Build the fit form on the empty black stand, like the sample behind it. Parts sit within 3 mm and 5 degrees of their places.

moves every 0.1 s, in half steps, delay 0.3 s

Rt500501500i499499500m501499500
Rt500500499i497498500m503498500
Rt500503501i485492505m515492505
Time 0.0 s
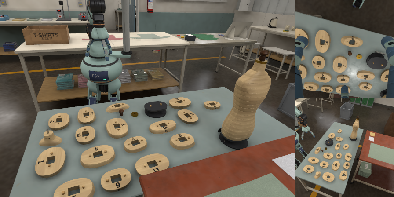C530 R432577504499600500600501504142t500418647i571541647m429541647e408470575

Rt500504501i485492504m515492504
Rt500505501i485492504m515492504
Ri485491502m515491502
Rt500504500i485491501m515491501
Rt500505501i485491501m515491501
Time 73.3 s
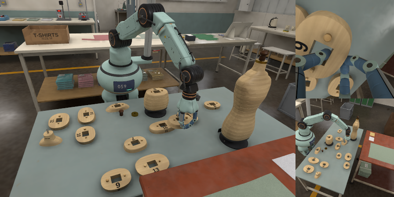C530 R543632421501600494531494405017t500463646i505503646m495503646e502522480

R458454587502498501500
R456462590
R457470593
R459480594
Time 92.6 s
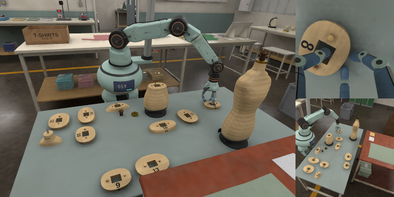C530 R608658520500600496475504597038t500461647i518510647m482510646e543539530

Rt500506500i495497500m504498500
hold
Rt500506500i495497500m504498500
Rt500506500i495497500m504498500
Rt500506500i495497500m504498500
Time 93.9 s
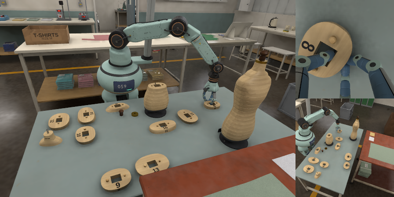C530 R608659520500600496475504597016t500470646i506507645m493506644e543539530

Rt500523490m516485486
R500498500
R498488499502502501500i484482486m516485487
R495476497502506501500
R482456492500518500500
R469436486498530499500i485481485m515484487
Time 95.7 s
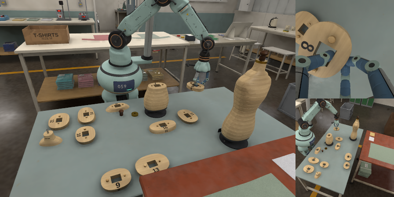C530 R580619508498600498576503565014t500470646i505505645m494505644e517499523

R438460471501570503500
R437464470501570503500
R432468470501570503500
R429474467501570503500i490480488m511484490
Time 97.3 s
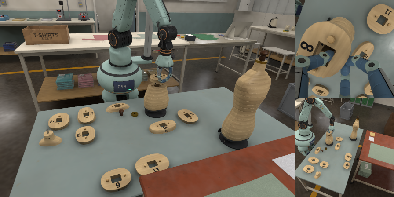C530 R519605481497600505539506408015t500469646i506505645m494505644e478478518

hold
hold
R500500500
R501504498
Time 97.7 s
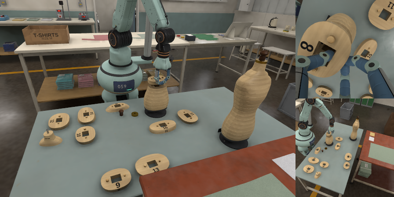C530 R517607480497600505535506407015t500469646i506505645m493505644e478478517

R502508497498502499500
R502508497
R501508498
R500508500
R500508500
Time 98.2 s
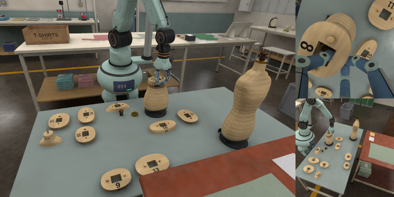C530 R517608480497600504535505406015t500469646i506505645m493505644e479479516

R500508500
R500508500
R501508498
R501508498t500526488
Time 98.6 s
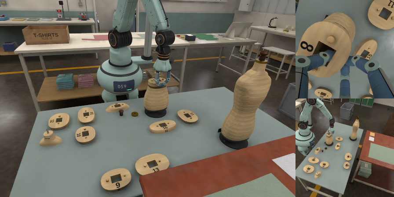C530 R518610480497600504535505406015t500469646i506505645m493505644e480479515

R500508500
R500508500
hold
hold
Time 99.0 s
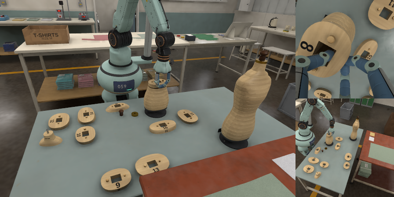C530 R518612479498600504535505406015t500469646i506505645m493504644e481480514

hold
Rt500506498i503499499m496500499
Rt500486500i506503500m494503500
hold
Rt500486499i506503499m494503499
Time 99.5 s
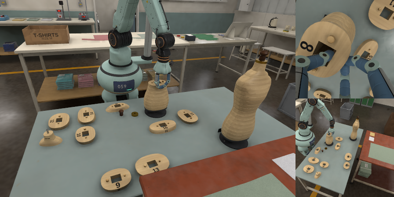C530 R518613479498600504535505406015t500469646i506505645m493504644e482481513

Rt500497500i506503500m493504500
Rt500503501i507504502m494504502
Rm496502503
Rt500503500i503501502
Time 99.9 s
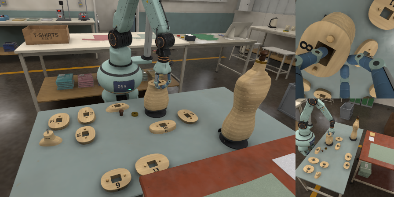C530 R518613479497600504535505406034t500455646i512508644m487508643e482481513

hold
hold
R500490500
R499476497500502500500
R498466492500506500500
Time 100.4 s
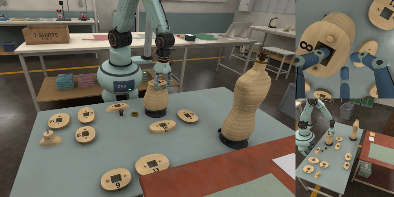C530 R518613479497600504535505406039t500459647i518511646m482511646e482481513

R495466481500514500500
R489478456500524500500
R480494431500534500500
R474510410502548501500
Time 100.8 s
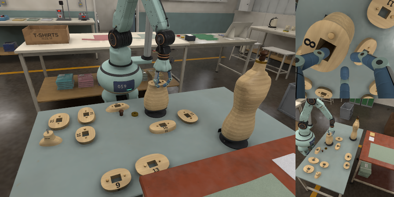C530 R518608479498600504533504406039t500459646i518510646m482510646e479479515

R471522404502560501500
R469528406500566500500
R468528412500570500500
R470528420500570500500
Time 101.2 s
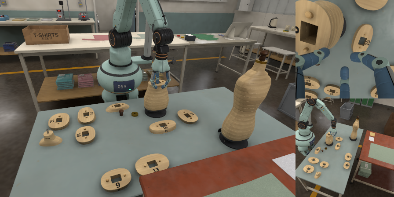C530 R514605468499600505513505401039t500459646i518510646m482510646e478481510

R471530423498570499500
R471530427498570499500
R470528429501570498500
R469528431501570498500
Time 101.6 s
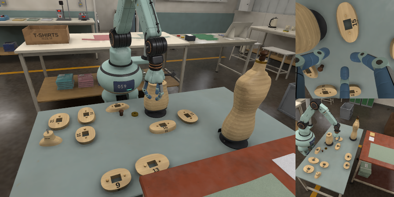C530 R507612446502600506457506410039t500459646i518510646m482510646e478489497

R469530431498570499500
R468528435498570499500
R468528435498570499500
R465530433498572499500
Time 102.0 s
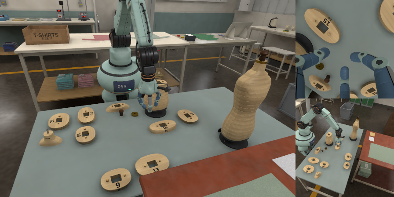C530 R500619430506600505417507445039t500459646i518510646m482510646e476497487

R463530432498572499500
R462528434498570499500
R461530436498568499500
R459532432498568499500
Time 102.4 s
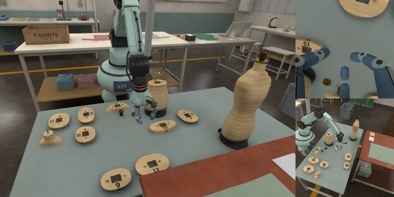C530 R493625415508600501400508495039t500459646i518510646m482510646e473505478

R456534428498570499500
R453536426498570499500
R449538424498568499500
R450540427498560499500
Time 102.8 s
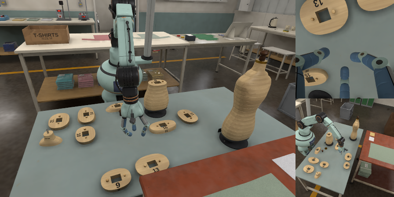C530 R486631402508600497409508540039t500459646i518510646m482510646e469515470

R455538434497548501500
R461534447497536501500
R472528461497524501500
R482522475497516501500
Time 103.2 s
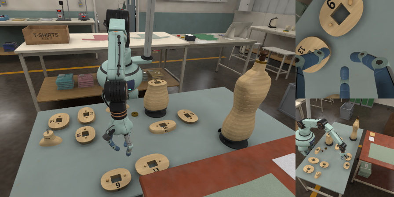C530 R474640384506600493444509583039t500459646i518510646m482510646e464531462

R489516487498508499500
R497508494500504500500
hold
hold
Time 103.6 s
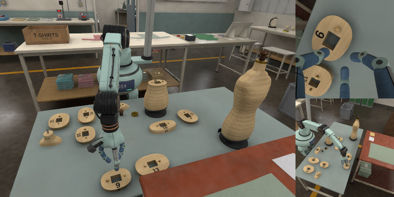C530 R467646376503600491462510592039t500459646i518510646m482510646e461544458

hold
R499516502
R497534501
R498544499
